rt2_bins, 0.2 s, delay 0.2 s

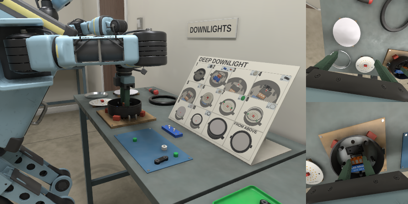R 397 -59 67, 0 1 -100, 9 -100 -1, 33. L 465 257 188, 0 0 -100, 0 -100 0, 110. Base. Camera 142 -955 335, 38 88 -28, 92 -39 1

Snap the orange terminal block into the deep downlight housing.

0 128 128 126 128 128 128 252 128 128 128 128 128 128 0 128 128 128
